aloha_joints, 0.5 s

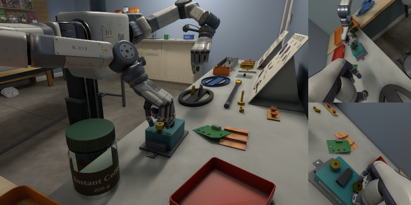R joints 94 72 -104 132 52 -60 60, 470 -245 82, 0 0 -100, 98 18 0, 20, tips 15 22 124, 15 71 125, 7 43 74, -10 41 66, -21 39 60. L joints 126 47 -127 110 -41 47 127, 463 125 179, 0 0 -100, 0 100 0, 20, tips 15 -22 124, 15 -71 126, 6 -44 74, -10 -40 66, -22 -39 60. Torso joints 730. Camera 708 -724 354, -44 82 -35, 88 47 -1
[2.193, 0.822, -2.214, 1.921, -0.709, 0.829, 2.222, 0.21, 0.015, -0.022, 0.124, 0.015, -0.071, 0.126, 0.006, -0.044, 0.074, -0.010, -0.040, 0.066, -0.022, -0.039, 0.060, 1.638, 1.252, -1.814, 2.295, 0.910, -1.048, 1.054, 0.21, 0.015, 0.022, 0.124, 0.015, 0.071, 0.125, 0.007, 0.043, 0.074, -0.010, 0.041, 0.066, -0.021, 0.039, 0.060, 0.730]

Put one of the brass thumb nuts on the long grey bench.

[2.193, 0.823, -2.214, 1.920, -0.709, 0.829, 2.221, 0.21, 0.015, -0.022, 0.124, 0.015, -0.072, 0.126, 0.006, -0.044, 0.075, -0.010, -0.040, 0.067, -0.021, -0.039, 0.060, 1.627, 1.228, -1.805, 2.309, 0.860, -1.119, 1.179, 0.21, 0.015, 0.022, 0.124, 0.015, 0.071, 0.125, 0.006, 0.043, 0.074, -0.010, 0.040, 0.065, -0.021, 0.039, 0.060, 0.730]
